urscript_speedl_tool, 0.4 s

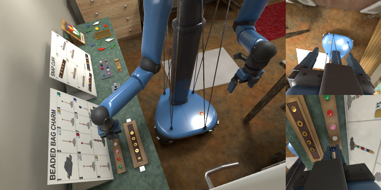R -224 763 287, 0 100 0, -96 0 -29, 16. L 405 674 477, 0 100 0, -97 0 -22, 94. Base. Camera 817, -9 82 57, 99 11 0

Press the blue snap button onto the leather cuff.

speedl(in_tool([0.152, -0.144, -0.044, 0.00, 0.00, 0.00]), a=5) # right
rq_move(231) # right
speedl(in_tool([0.000, 0.000, 0.000, 0.00, 0.00, 0.00]), a=5) # left
rq_move(0) # left
set_base([0.000, 0.000, 0.000])
